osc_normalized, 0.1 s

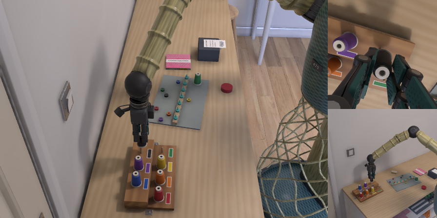R 862 -33 140, 0 -1 -100, -36 -93 1, 26. Base. Camera 1066 863 1080, -23 -71 -67, -95 31 0

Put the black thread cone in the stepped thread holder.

[0.005, 0.004, -0.001, 0.000, 0.000, 0.000, 0.61, 0.000, 0.000, 0.000]
